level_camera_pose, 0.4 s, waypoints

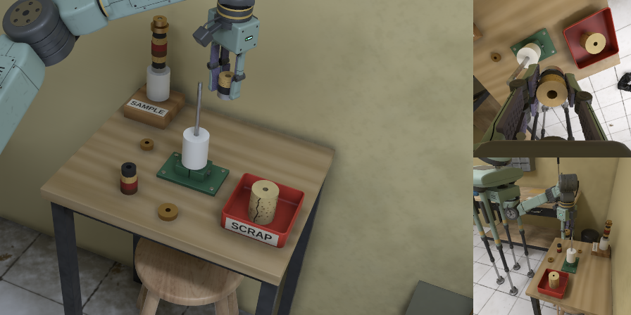R 49 647 994, 1 100 0, 67 0 -74, 33. Camera 920, 7 64 77, 99 -10 0
R512662499501600500567500426033

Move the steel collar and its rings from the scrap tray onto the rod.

R501657507501600501568500426000
